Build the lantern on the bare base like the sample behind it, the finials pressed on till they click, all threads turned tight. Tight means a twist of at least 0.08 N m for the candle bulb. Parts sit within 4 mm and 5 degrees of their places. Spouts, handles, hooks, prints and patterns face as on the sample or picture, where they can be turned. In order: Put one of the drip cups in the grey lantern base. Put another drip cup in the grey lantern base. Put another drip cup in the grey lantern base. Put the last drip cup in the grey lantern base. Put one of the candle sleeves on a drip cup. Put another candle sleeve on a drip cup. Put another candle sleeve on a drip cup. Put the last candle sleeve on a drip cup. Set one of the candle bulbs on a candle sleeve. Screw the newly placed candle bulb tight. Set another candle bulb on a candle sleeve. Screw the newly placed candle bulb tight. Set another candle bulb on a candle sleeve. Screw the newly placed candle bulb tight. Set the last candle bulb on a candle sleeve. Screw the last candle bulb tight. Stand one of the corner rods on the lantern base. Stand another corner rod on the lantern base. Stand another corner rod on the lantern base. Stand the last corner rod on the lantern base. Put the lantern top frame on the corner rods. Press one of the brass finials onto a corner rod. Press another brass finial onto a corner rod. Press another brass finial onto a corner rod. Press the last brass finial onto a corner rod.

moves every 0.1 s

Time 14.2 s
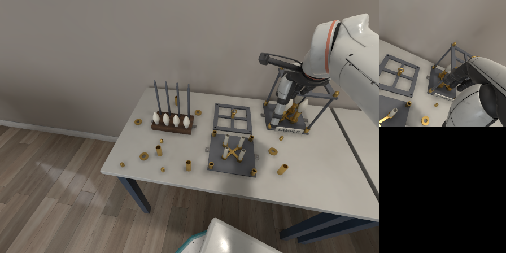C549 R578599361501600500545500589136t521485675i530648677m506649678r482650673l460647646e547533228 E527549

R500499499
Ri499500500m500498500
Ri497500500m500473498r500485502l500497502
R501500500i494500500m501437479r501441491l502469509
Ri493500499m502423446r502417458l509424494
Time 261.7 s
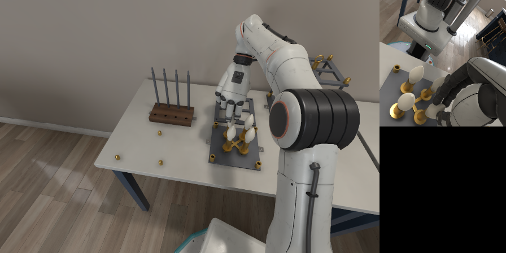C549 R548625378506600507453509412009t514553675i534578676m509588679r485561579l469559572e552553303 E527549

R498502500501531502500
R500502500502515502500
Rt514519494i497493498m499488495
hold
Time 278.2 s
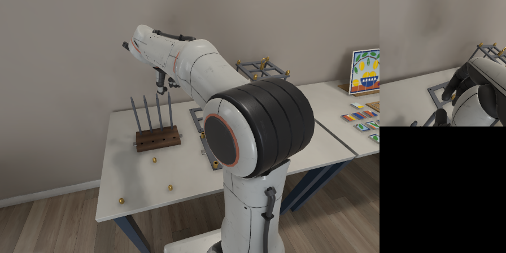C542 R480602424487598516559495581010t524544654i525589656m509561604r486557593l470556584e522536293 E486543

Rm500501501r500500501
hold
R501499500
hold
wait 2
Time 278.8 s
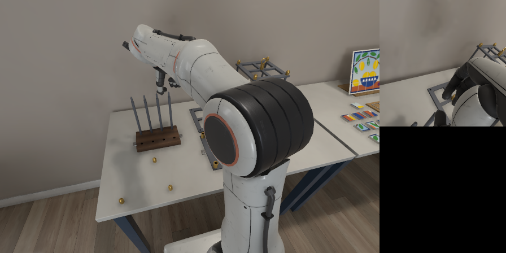C542 R480601424487598516559495581014t524542655i525592656m509562605r486557594l470556584e522536293 E486543

R501508499501501500500
R501518499
R501525499
R501525499
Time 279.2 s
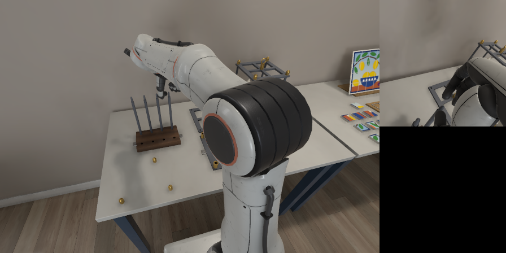C542 R480608424487598517560494580014t524542655i525592656m509562605r486557594l470556584e522536294 E486543

R501522499
R501517499
R501509499
R501503499
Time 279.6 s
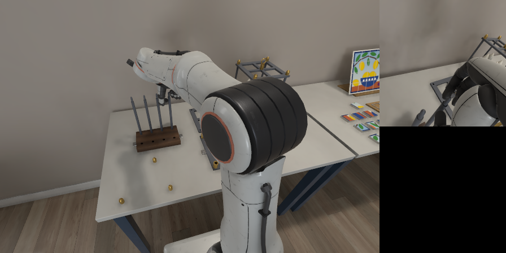C542 R480616424487598517560494580014t524542655i525592656m509562605r486557594l470556584e521537295 E486543

hold
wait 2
Rt500504500i500497500
R501500499t500506500i500495500
hold
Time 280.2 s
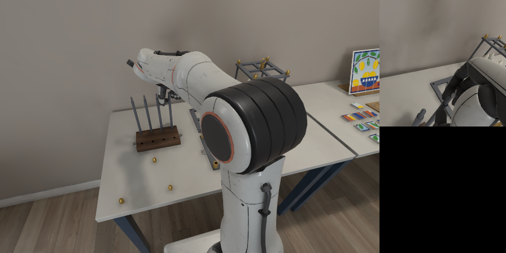C542 R480616424487598517560494580008t524546655i525589657m509562605r486557594l470556584e521537295 E486543

Ri501495500
Ri501495500
Rt500502500i501495500
Rt500503500i500495500
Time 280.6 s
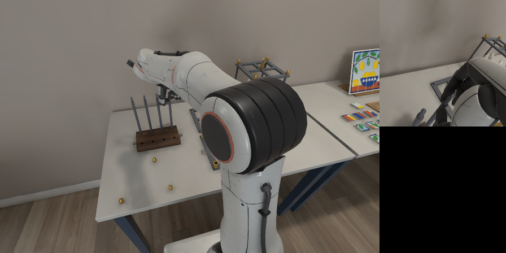C542 R480616424487598517560494580003t524549655i526583657m509562605r486557594l470556584e521537295 E486543

Rt500504500i500495500
Rt500504500i500495500
Rt500500499i500498499
Rt501504497i501495497m500500498r500500497l501500498
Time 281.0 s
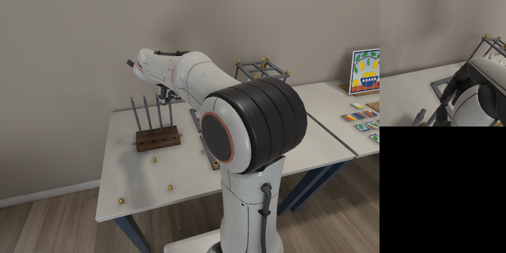C542 R480616424487598517560494580000t524550655i526580658m509562605r486557594l470556584e521537295 E486543

Rt501508495i502492494m500500495r500500496l501500496
Rt502510496i502491495r500500496
Rt501510496i501491496m500500495r500500496l501501496
R501495499i501491496m500500496r500500496l501501496
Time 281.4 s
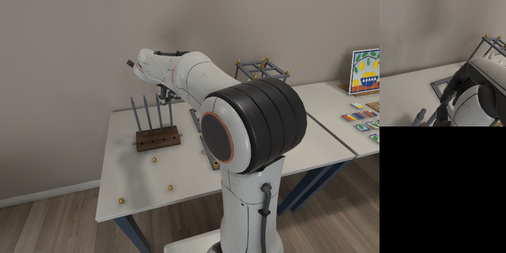C542 R480616424487598517560494580000t524552654i526579656m509562599r486557588l470556579e521537295 E486543

R501487499m500500496r500501496
R501478499m500500496r500501496l500501497
R502471499m500500496r500501496l500501497
R508471493500502500500m500500496r500501496l500501497
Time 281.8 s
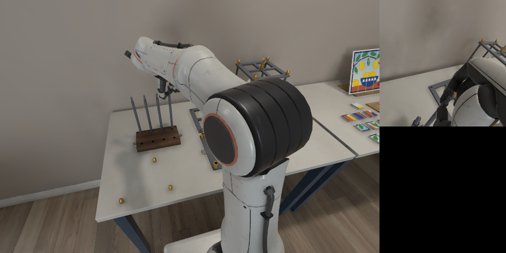C542 R480607424487598517560494580000t524552654i526579656m509562594r486558583l470558575e522536293 E486543

R518478484500505500500m500500496l500501497
R529484473500509500500m500501497r499502498
R538486464500513500500
R545486458500518500500m500502498r499502498l500501499
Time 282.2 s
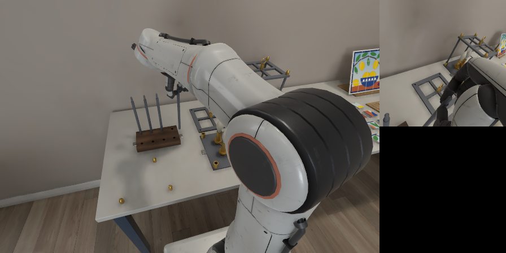C542 R494600411489597520572494569000t524552654i526579656m509563590r486559581l469559573e528534283 E486543

R547487457500521500500
R547489457499523499500
R547490457498524499500
R547491457498523499500
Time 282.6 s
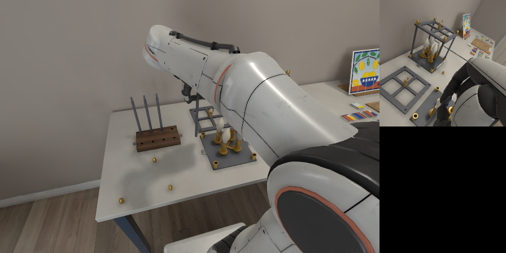C542 R514595393495597523591495541000t524552654i526579656m509564589r485560580l469560572e535533269 E486543

R549492457498523499500
R551494460498522499500
R553496466498520499500
R557501475498516499500
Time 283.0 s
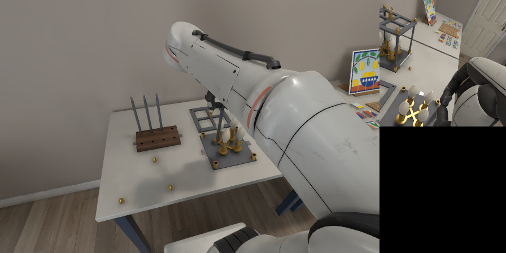C542 R536593377501597523599496513000t524552654i526579656m509564589r485560579l469560572e539535258 E486543

R561505487498510499500
R564509498498506498500
R564512507
R561514512
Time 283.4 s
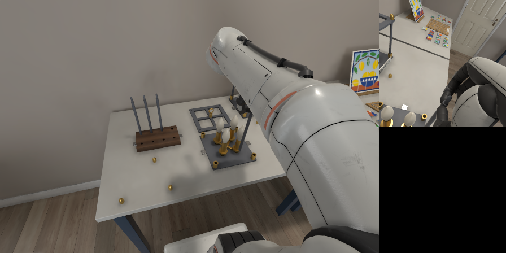C542 R563597377503598521600496506000t524552654i526579656m509564589r485560579l469560572e535535253 E486543

R559515515
R549515514
R536514511
R522511506
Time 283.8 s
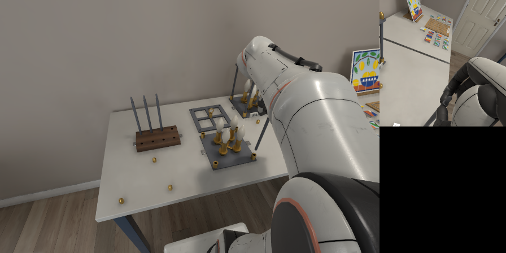C542 R582604382503598520600496506000t524552654i526579656m509564589r485560579l469560572e531534260 E486543

hold
hold
R500499500
hold
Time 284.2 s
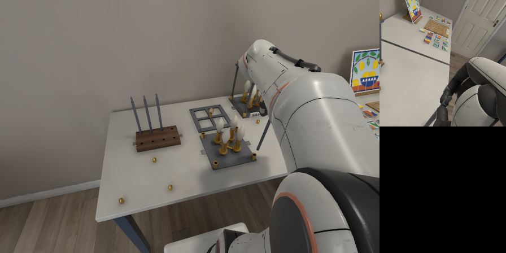C542 R583604382504598521600495506000t524552654i526579656m509564589r485560579l469560572e531534261 E486543

R500501500
R499502499
R497502497
R495502494
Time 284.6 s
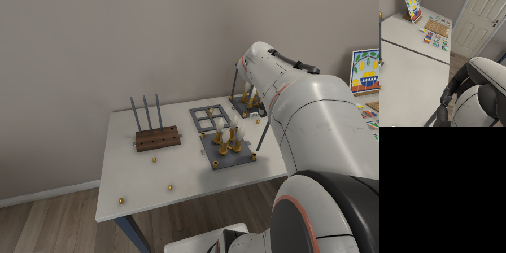C542 R582605382505598521600494506000t524552654i526579656m509564589r485560579l469560572e531534260 E486543

R493502492
R493502492t503509496r500501500
R494502494
R496502496
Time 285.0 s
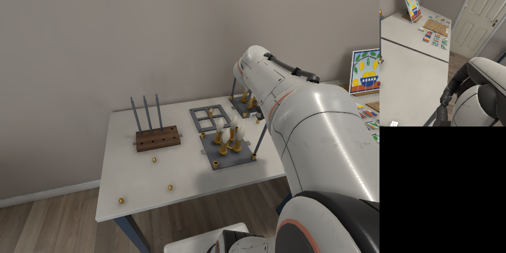C542 R579606379505598522600494505000t525551654i526579656m509564589r486561580l469560572e531535257 E486543

R498502498
hold
R500502500
R500504500
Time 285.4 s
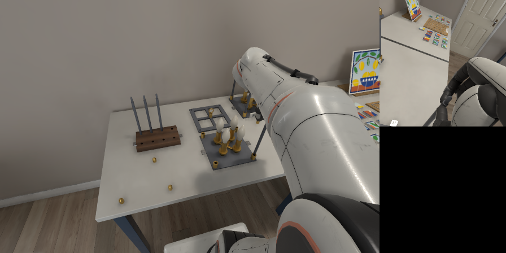C542 R579608378504598521600494506000t525551654i526579656m509564589r486561580l469560572e531535256 E486543

R500506500
R500508500
R500512500
R501516500
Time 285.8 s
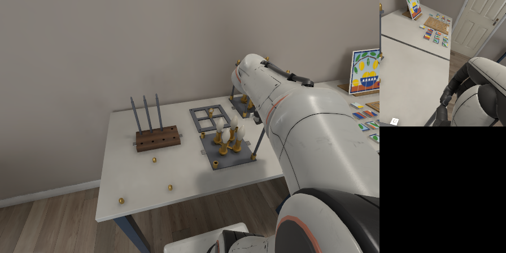C542 R579612379504598521600494506000t525551654i526579656m509564589r486561580l469560572e531534257 E486543

R501513501
R500506500
hold
hold
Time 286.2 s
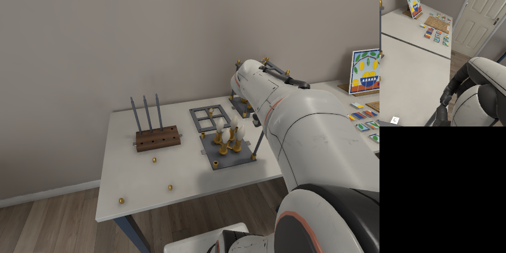C542 R579615379504598521600494506000t525551654i526579656m509564589r486561580l469560572e531534258 E486543

hold
Rt501505498i501495498
Rt499500500i500499500
Rt500499500i500501500
Rt500498500i500502500
Rt501498500i500502500
Rt500497500i499503500
Rt500492500i499510500m500498506r500499502l501498504
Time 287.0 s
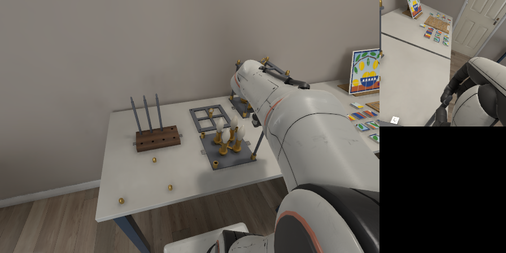C542 R579615379504598521600494506005t525547654i525583656m509564589r486561580l469560572e531534258 E486543

Rt500493500m500497510r500497509l500498504
Rt500496500m500497510r500499507l501497508
Rm500500509r500499504l500499505
Rm499501507r500500503l500500504
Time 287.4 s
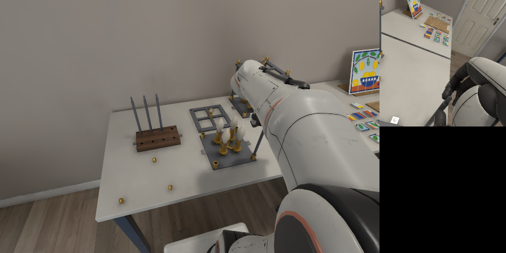C542 R579615379504598521600494506013t525542654i525591656m509561600r486559587l469556580e531534258 E486543

Rl501500502
R500492500r500500503l501500502
R500479500m500500501r500500503l501500502
R499470500r500500503l500500502
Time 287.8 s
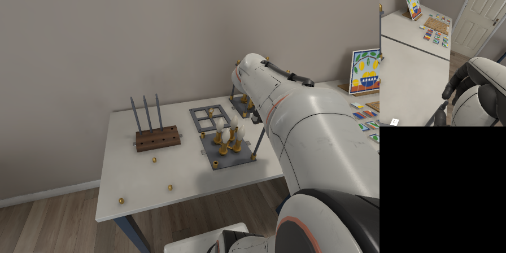C542 R579611379505598521600494506014t525542654i525591657m508562605r486558591l469557582e531534257 E486543

R498469501500499500500
R489473505500497500500r500499502l501499501
R476480511500494500500l501499501
R463485517500490500500
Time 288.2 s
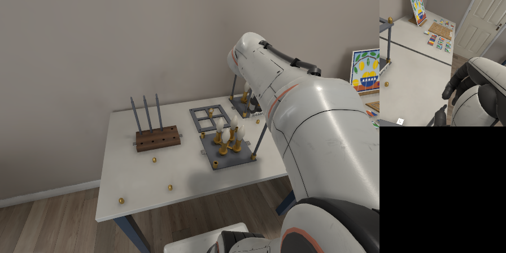C542 R572598382504597522599494512014t525542654i525591657m509562605r486557594l470556584e532535256 E486543

R452485521500485500500
R447485523499482501500
R445486524500479501500
R444490525500477501500
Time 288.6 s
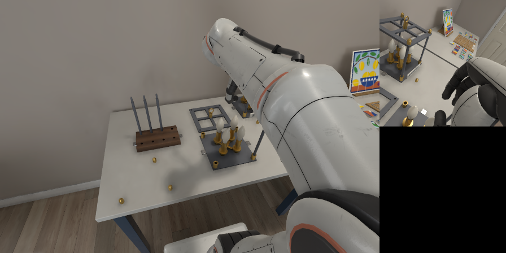C542 R549592392498598521592493538014t525542654i525591657m509562605r486557594l470556584e535534259 E486543

R444496524500476501500
R444501524501475502500
R443505522501474502500
R442508520501474502500
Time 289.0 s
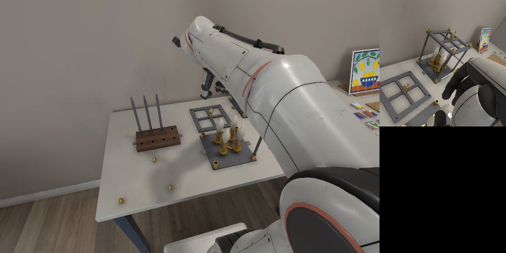C542 R524593402491598518572494569014t525542654i525591657m509562605r486557594l470556584e535534264 E486543

R442508520501474502500
R443506520501475502500
R442506520501475502500
R442506520501477502500
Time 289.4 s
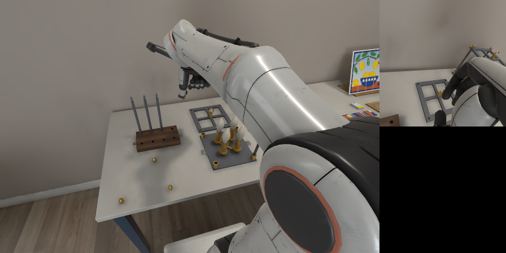C542 R498597410485598512542495590014t525542654i525591657m509562605r486557594l470556584e534533272 E486543

R442506520501478502500
R443506520501481502500
R446507519501484502500
R454508516501488502500
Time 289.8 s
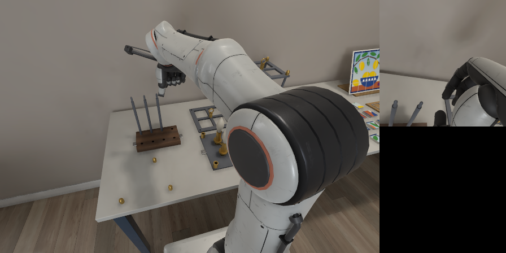C542 R474600419483598508517495598014t525542654i525591657m509562605r486557594l470556584e528534285 E486543

R466508511502492502500
R479506506502495502500
R492503503
hold
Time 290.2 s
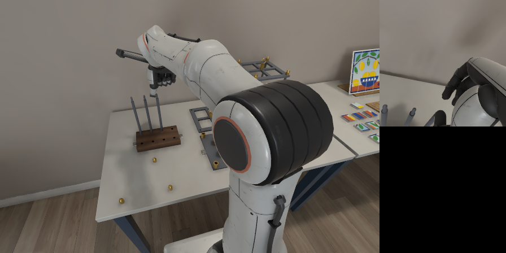C542 R466602421482598508511494599014t525542654i525591657m509562605r486557594l470556584e525535290 E486543

hold
hold
R503508500500501501500
R504517500
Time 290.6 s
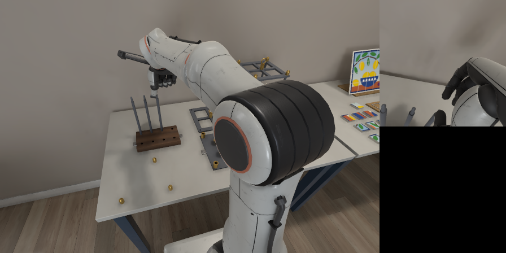C542 R466604422480598508512494599014t525542654i525591657m509562605r486557594l470556584e525535290 E486543

R503524499
R501524499
R501522499
R501516499
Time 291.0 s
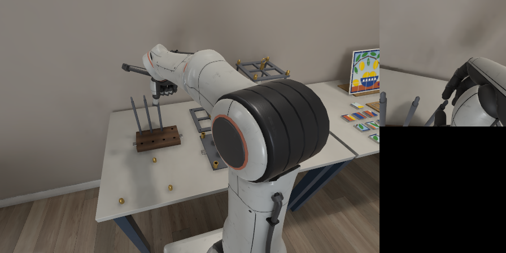C542 R467615421480598508512494599014t525542654i525591657m509562605r486557594l470556584e525535291 E486543

R501508499
R501502499
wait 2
Rt500502500i500497500
R501500500t500505500i500495500
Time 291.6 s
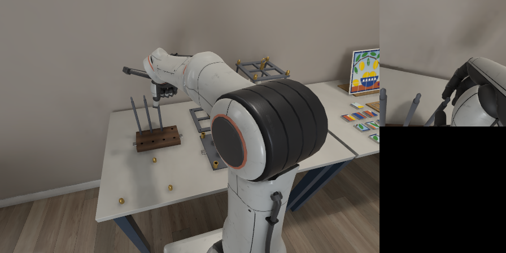C542 R467616421480598508512494599013t525542654i525591657m509562605r486557594l470556584e524536292 E486543

Ri500495500
Ri501495500
Rt500502501i501495500
Ri501495500
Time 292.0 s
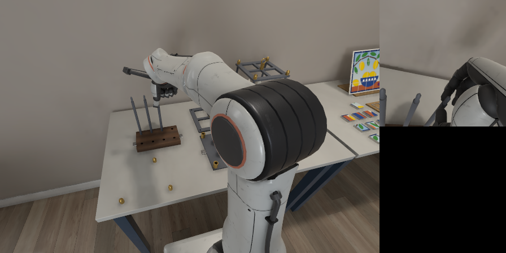C542 R467616422480598508512494599005t525547654i526585657m509562605r486557594l470556584e524536292 E486543

Rt500503500i500495500
Rt500504500i500495500
Rt500504500i500495500
Rt500499499i500499499
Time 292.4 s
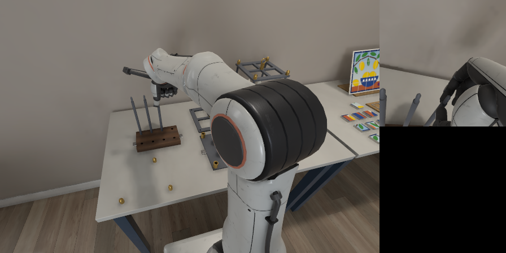C542 R467616422480598508512494599000t525550655i526580658m509562605r486557594l470556584e524536292 E486543

Rt500503498i500496497m500500499r500500499l500500499
Rt501507496i502492495m500500495r500500496l501500496
Rt501510495i502490495
Rt501509496m500500495r500500496l501501496
R501498498t501510496i501491496m500500496r500500496l501501496
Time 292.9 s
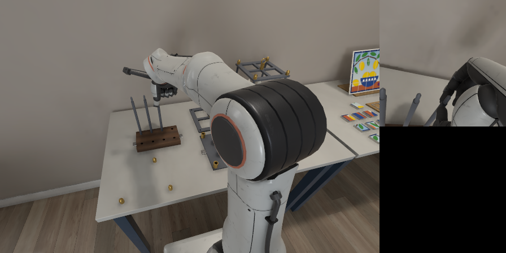C542 R467617422480598508512494599000t525551654i527578656m509562600r486557590l470556580e524536292 E486543

Rm500500496r500500496
Rm500500496r500501496l500501497
Rm500500496r500501496l500501497
Rm500500496r500501496l500501497
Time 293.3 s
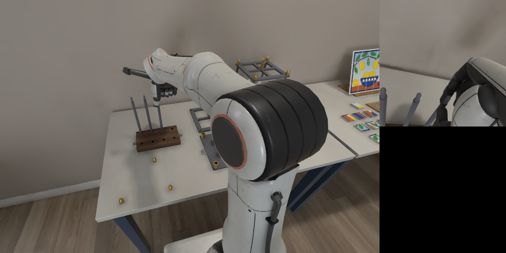C542 R467616421480598508512494599000t524551654i526578656m509562594r486558584l470557576e524536291 E486543

Rm500500496r499501496l500501497
R501495499
R501488499m500501497r499502498l500501498
R501479499
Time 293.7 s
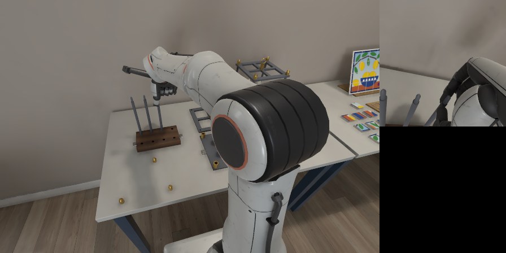C542 R467614421480598508512494599000t524551654i526578656m509562590r486559581l469559573e525535291 E486543

R501472499
R507473500500501500500m500501500r500502499
R519482500500503500500
R535489502500507500500
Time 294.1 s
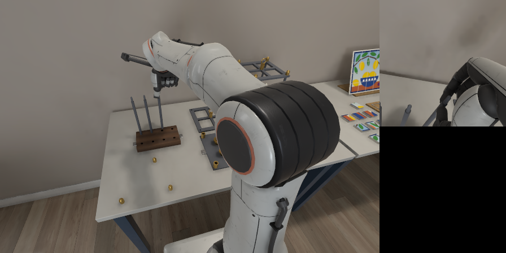C542 R470605422480598509514494599000t524551654i526578656m509564589r486561580l469559572e526535289 E486543

R548492503499511500500
R557493503500514500500
R561494503500517500500
R562495504500519500500
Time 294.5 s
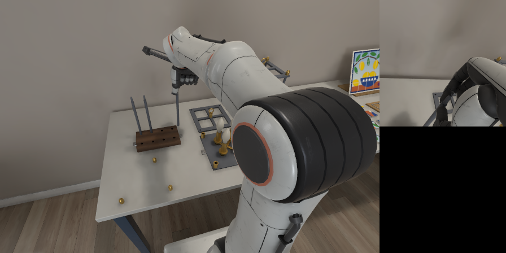C542 R493602423482598512534495594000t524551654i526578656m509564589r486561579l469559572e530534284 E486543

R561495504500520499500
R562496504499522499500
R562497503499522499500
R561499504500522498500
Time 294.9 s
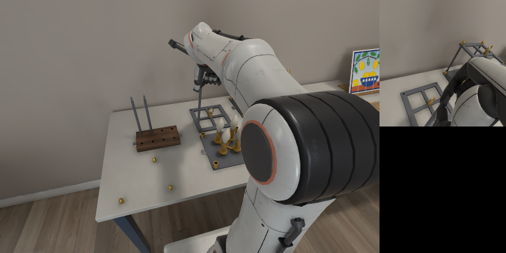C542 R520600425485597517561496579000t524551654i526578656m509564589r486561579l469559572e531534284 E486543

R562500504500522498500
R560502504500521499500
R562502504500520499500
R561503505499518498500
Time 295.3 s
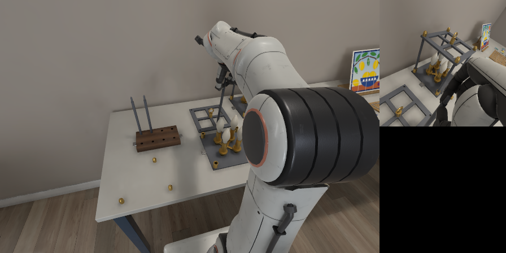C542 R547601427491597521582496557000t524551654i526578656m509564589r486561579l469559572e533534288 E486543

R557504505499516498500
R549506504500512498500
R537507502500508499500
R522506501500505499500
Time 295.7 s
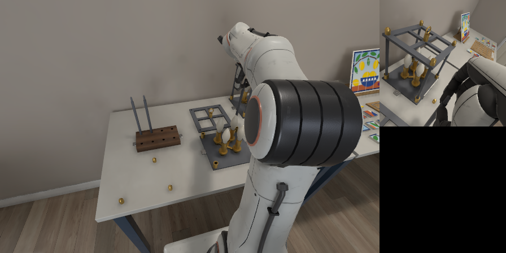C542 R568604429495598521591496541000t524551654i526578656m509564589r486561579l469559572e535536295 E486543

R509502500
hold
hold
hold
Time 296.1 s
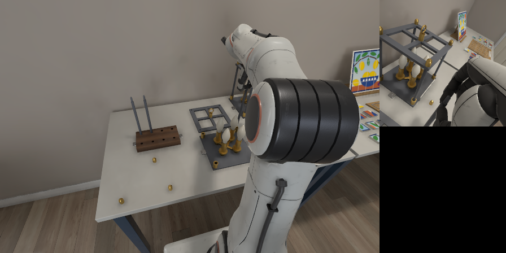C542 R570604429496598521592495540000t524551654i526578656m509564589r486561579l469559572e535536295 E486543

hold
hold
R499500500
hold
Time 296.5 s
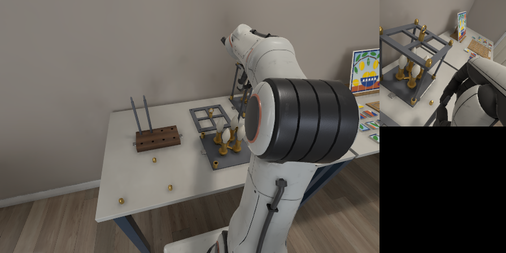C542 R570605429496598521592495539000t524551654i526578656m509564589r486561579l469559572e535536296 E486543

hold
hold
R500500498
R499501496
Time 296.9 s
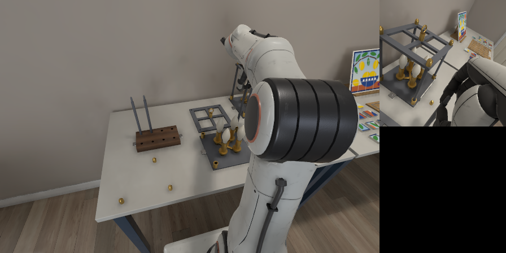C542 R570605430496598521592495540000t524551654i526578656m509564589r486561579l469559572e535536296 E486543

R499501493
R498501491
R498501490
R498501491
